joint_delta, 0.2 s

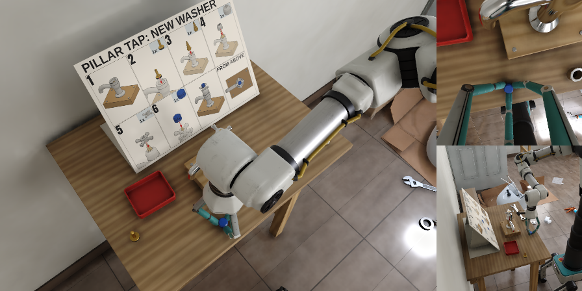R joints 67 28 -102 121 60 -81 -132, 398 0 853, 0 0 -100, -66 -75 0, 16, tips 0 -16 199, 12 6 199, -13 6 199. Torso joints 468. Base. Camera 177 175 1633, 43 -31 -85, -59 -81 0

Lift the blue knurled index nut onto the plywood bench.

R500500500500500500500485t500505498i493495497m506496498 B500500500
